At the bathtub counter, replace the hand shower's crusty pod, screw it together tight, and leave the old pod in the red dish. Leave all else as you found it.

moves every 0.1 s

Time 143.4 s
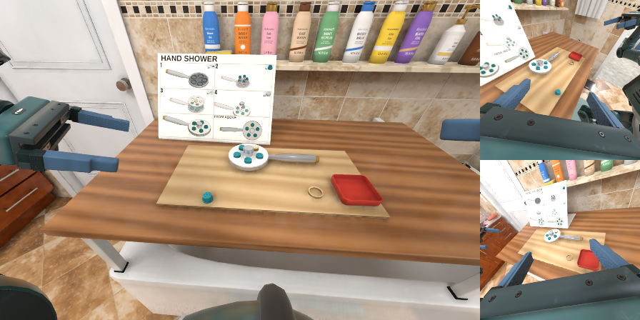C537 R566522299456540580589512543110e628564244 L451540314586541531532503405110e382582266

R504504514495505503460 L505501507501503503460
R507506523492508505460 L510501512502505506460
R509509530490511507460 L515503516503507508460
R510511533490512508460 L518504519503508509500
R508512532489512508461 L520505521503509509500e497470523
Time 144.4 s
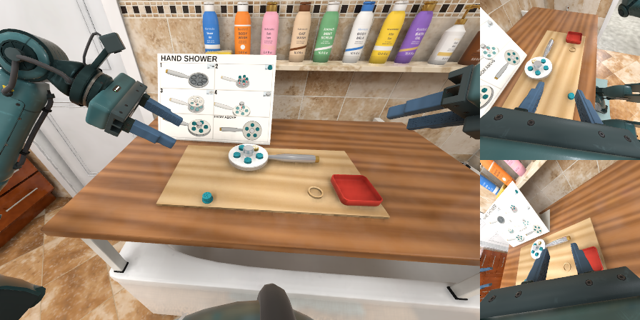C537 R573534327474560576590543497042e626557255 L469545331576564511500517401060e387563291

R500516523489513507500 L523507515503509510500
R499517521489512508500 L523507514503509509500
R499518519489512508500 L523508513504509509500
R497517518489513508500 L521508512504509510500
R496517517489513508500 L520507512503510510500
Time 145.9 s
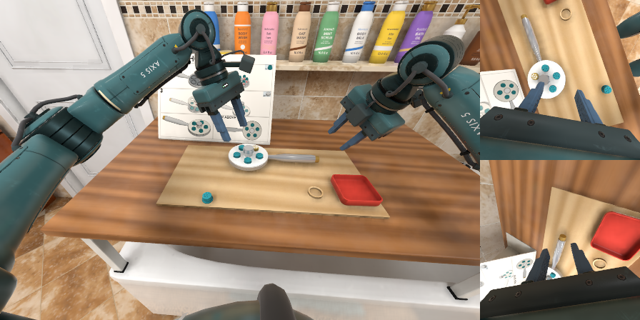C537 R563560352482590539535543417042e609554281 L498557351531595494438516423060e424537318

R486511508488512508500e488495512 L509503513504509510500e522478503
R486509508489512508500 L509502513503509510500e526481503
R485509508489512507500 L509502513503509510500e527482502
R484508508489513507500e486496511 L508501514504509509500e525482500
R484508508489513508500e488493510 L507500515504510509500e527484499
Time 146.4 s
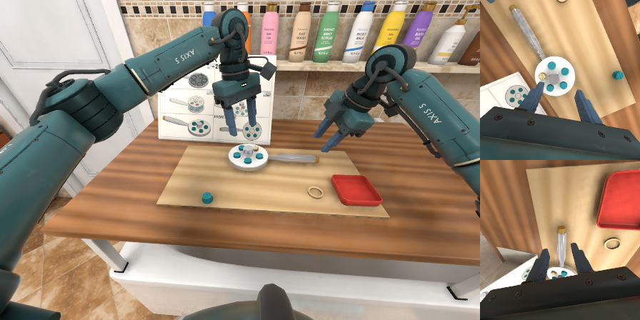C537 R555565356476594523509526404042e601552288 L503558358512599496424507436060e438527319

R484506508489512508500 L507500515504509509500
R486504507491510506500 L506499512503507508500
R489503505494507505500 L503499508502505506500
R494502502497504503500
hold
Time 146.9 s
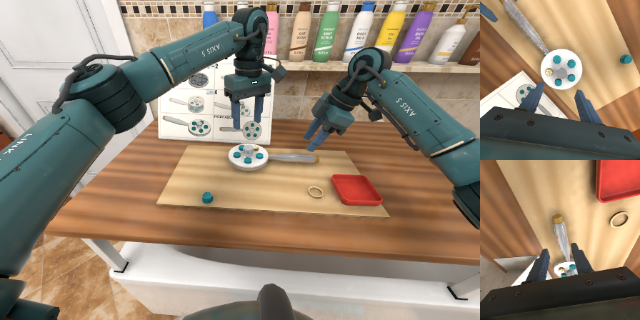C537 R549567359469594514491512401042e595551292 L505558364500600500416500446060e449523318

R500500500
hold
L501501500500501500494
R499505500 L501504499500503500500
R498511499 L501509499500505500500
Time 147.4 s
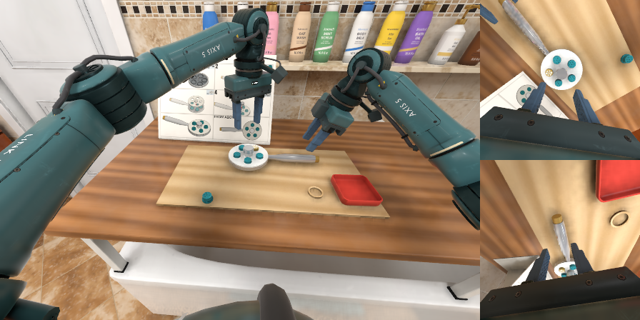C537 R549568359469594514491512401042e595551292 L506558364500600500415500447054e448523318

R496519499500501500500 L501515498500509500500
R495525500 L502519497500513500500
R495524500 L502521496500514500500
R495520501 L501521496500514500500
R495514502 L501516497500511500500
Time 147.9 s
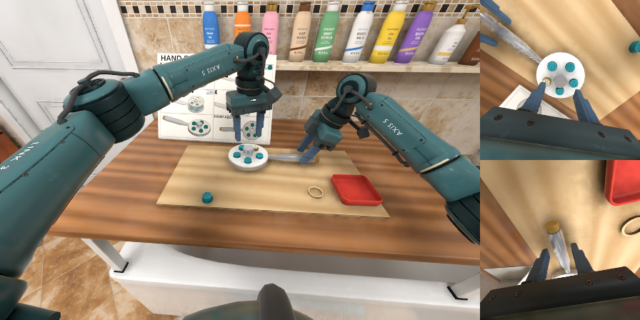C537 R546579359469594514490512401042e596557290 L506568362500600500405500467054e445528320

R496511501500500500460 L501511498500510500500
R498506501500500500460 L501506499500520500500
R499502500500500500460 L500502500500533500500
R500501501500500500467 L500500501500539501500
L500499500500539501500
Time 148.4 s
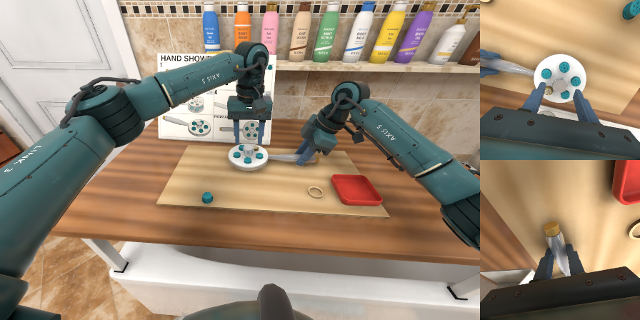C537 R545582360469594514490512401026e595559290 L507571361500600500401500513054e445530320

L500499500500539500500
L500500500500537500500
L500501500500523500500
hold
L500500501500501500500
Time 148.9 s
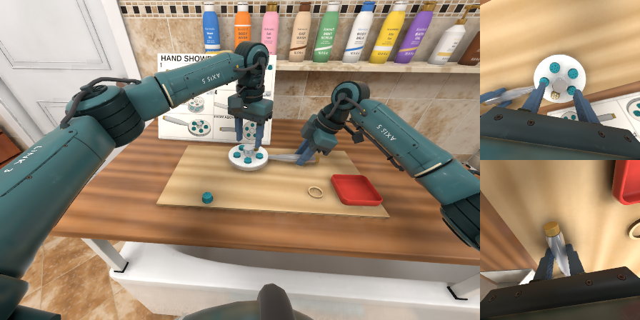C537 R545582360469594514490512401025e595559291 L507571361500600500419500559054e445530320

hold
hold
L500503500500500500490
L500507500
L500512500
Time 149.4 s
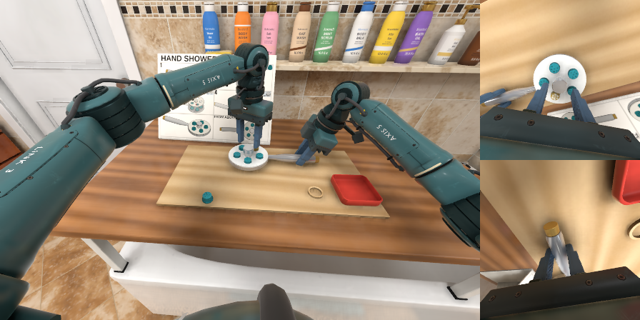C537 R545582360469594514490512401025e595559291 L507573361500600500420500560044e445531320

L500514500
L500513500
L500509500
L500505500
hold
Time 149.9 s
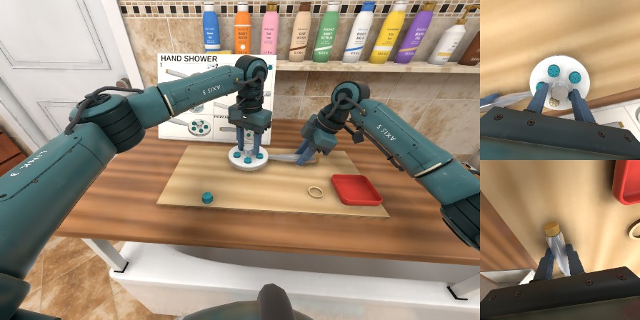C537 R545582360469594514490512401025e595559291 L507578361500600500420500560044e444534320

hold
L500500500500500500460
L500500500500500500460
L501500501500500500460
L501500501500500500466
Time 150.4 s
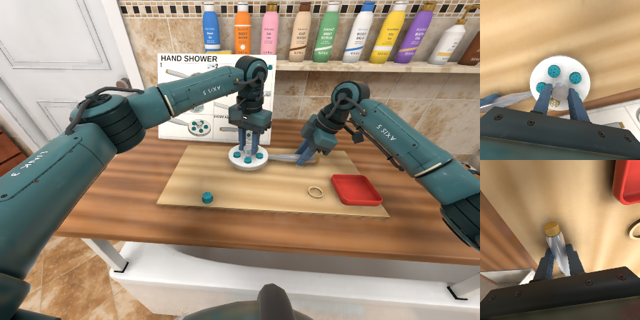C537 R545582360469594514490512401025e595559291 L507578361500600500420500560031e444534320

hold
L500500500
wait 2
L500500500500477500500
L500500500500455500500
L500500500500448500500
L500500500500447500500
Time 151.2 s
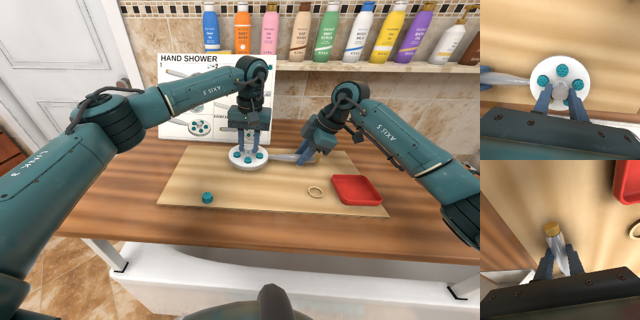C537 R545582360469594514490512401025e595559290 L507578361500600500401500511031e444534320

L500500500500447499500
L500500500500447499500
L500500500500447499500
L500500500500447499500
L500500500500446499500
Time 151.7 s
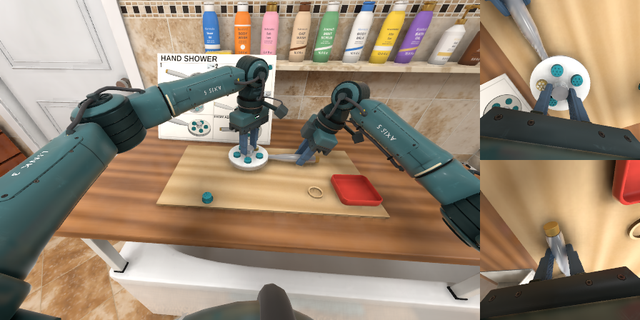C537 R545582360469594514490512401025e595559290 L507578361499600500436499423031e444533320

L500499500500446499500
L500499500501447499500
L500499500501447499500
L500499500501447499500
L500500500501447499500
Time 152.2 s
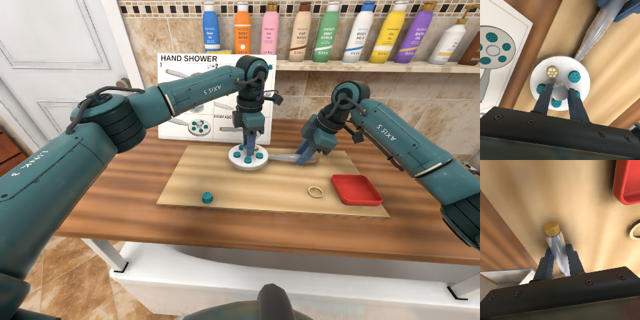C537 R545582360469594514490512401025e595559290 L507578361500600500530500405031e444534320

L500499500500446499500
L500499500500447500500
L500499500500447500500
L500499500500447500500
L500499500500447500500
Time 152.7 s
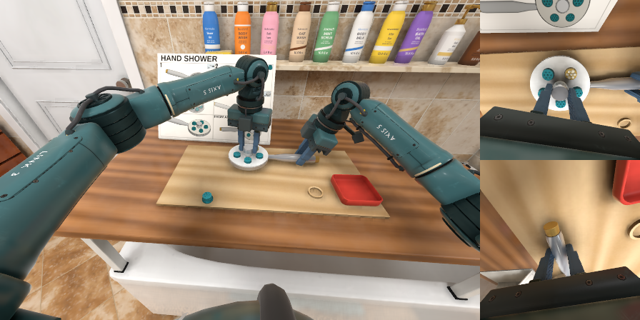C537 R545582360469594514490512401025e595559290 L507578361500600500596500474031e444533320

L500499500500447499500
L500499500500446499500
L500499500500446499500
L500499500500447499500
L500499500500447499500
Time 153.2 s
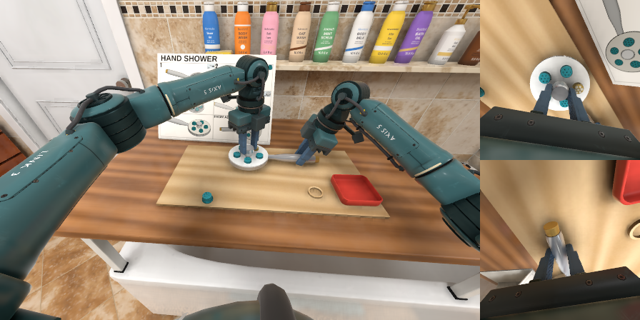C537 R545582360469594514490512401025e595559290 L507578361500600500574500567031e444533320

L500499500500447499500
L500499500500447499500
L500499500501447499500
L500499500501450499500
L500499500500469500500
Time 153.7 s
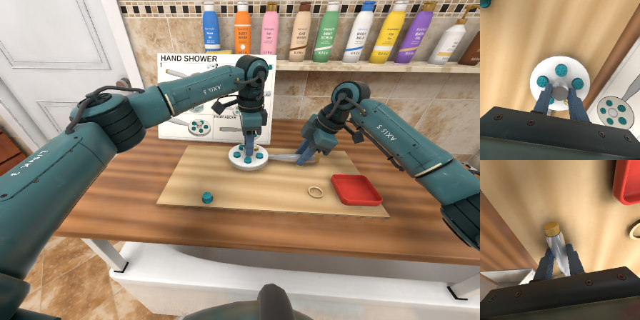C537 R545582360469594515490512401025e595559290 L507578361500600500486500599031e444533320

L500499500500489500500
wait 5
L500498500
hold
hold
L500498500501500500510
hold
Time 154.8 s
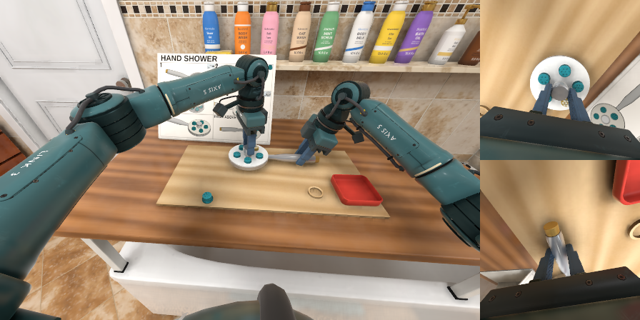C537 R545582360469594514490512401025e595559290 L507578361500600500477500597037e444533320

L499500500500500500500
hold
L500501500500511500500
L500500500500532500500
L500500500500547501500
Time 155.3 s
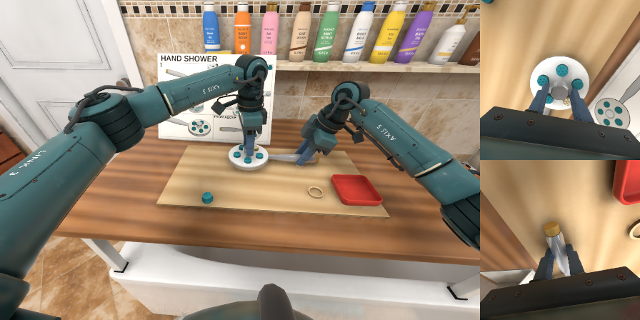C537 R545582360469594514490512401025e595559291 L507577361500600500489500599041e444533320

L500500500500552501500
L501500500500552501500
L500500500500552500500
L500500500500553500500
L500500500500552500500
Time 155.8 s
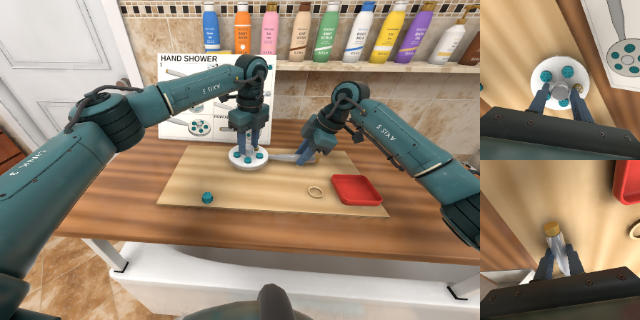C537 R545582360469594514490512401025e595559290 L507577361500600500582500557041e444533320

L500501500500552501500
L500501500500553501500
L500500500500553500500
L500500500500552500500
L500500500500552500500
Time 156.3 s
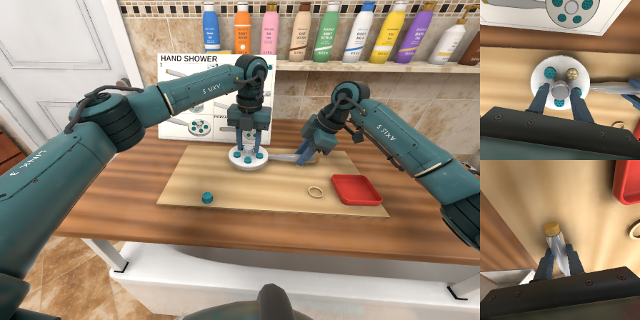C537 R545582360469594514490512401025e595559290 L507578361500600500593500464041e444533320

L500500500500552501500
L500500500500552500500
L500500500500553500500
L500500500500553500500
L501500500501552500500
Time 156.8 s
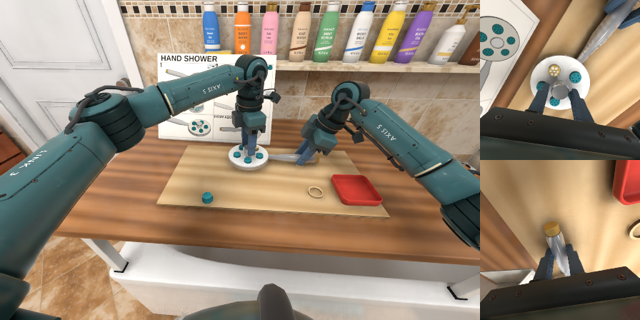C537 R545582360469594514490512401025e595559290 L507578361500600500521500402041e444533320

L500500500501552500500
L500500500500552501500
L500500500500552501500
L500500500500552501500
L500500501500552500500
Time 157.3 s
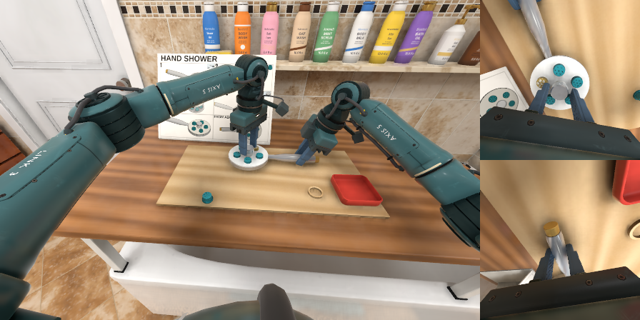C537 R545582360469594514490512401025e595559290 L507578361500600500431500428041e444533320

L500500500500552500500
L500500500500541501500
L500500500500519501500
L501500500500505500500
hold
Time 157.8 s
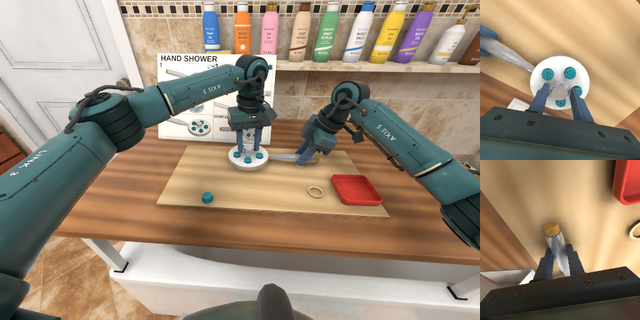C537 R545582360469594514490512401025e595559290 L507577361500600500403500477041e444533320

L500500500500500500460
hold
hold
hold
L499500500500488500500
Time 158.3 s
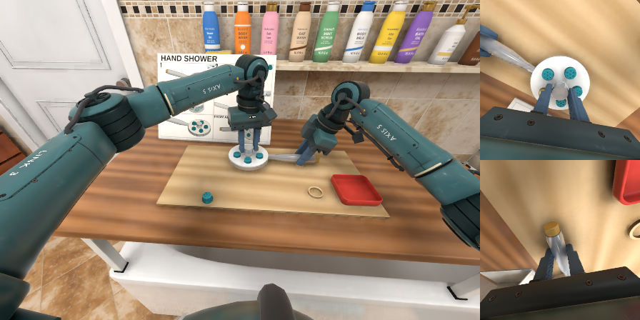C537 R545582360469594514490512401025e595559290 L507577361500600500403500477031e444533320

L500500500500467500500
L500500500500452500500
L500500500500448499500
L499500500500448499500
L499500500500448499500
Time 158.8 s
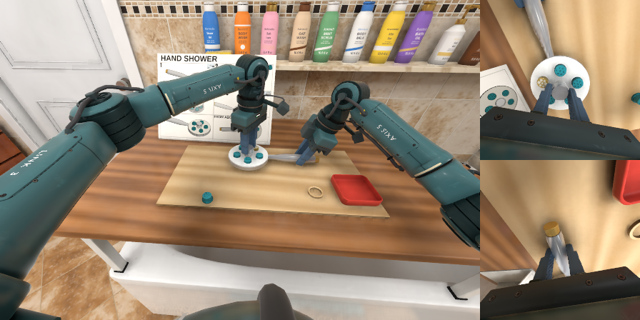C537 R545582360469594514490512401025e595559290 L507577361500600500450500414031e444533320

L499500500500447499500
L499500500500447499500
L499500500500447499500
L499500500500448500500
L499500500500448500500
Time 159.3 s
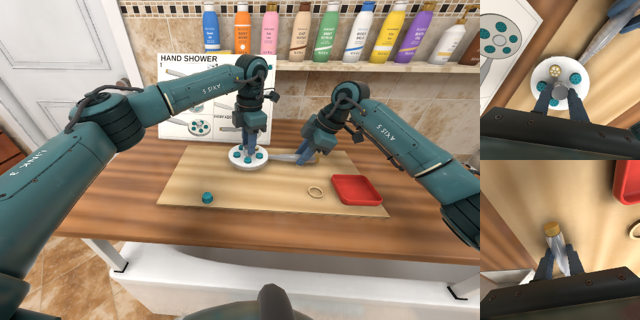C537 R545582360469594514490512401025e595559290 L507577361500600500544500410031e444533320

L499500500500447500500
L499500500500448500500
L499500500500448500500
L500500500500447499500
L500500500500447499500
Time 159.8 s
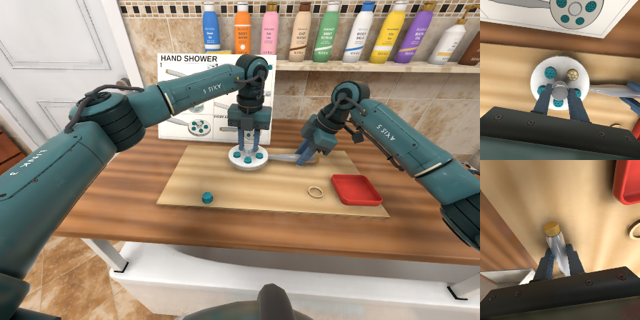C537 R545582360469594514490512401025e595559291 L507577361500600500599500487031e444533320

L500500500500448499500
L500500500500448499500
L500500500500448499500
L500500500500448499500
L500500500500448498500
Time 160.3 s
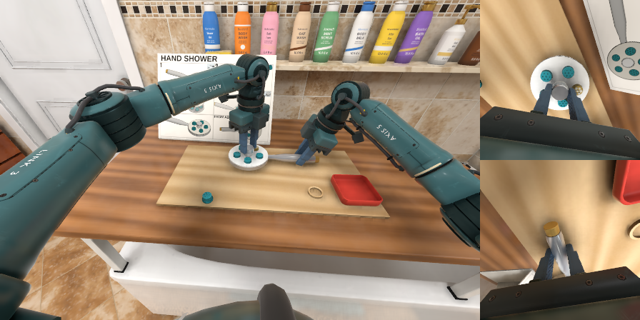C537 R545582360469594514490512401025e595559291 L507577361499600500566501575031e445533320

L500500500500448498500e499504501
L500500500500447499500
L500500500501448500500
L500500500501459500500
L500500500500480500500
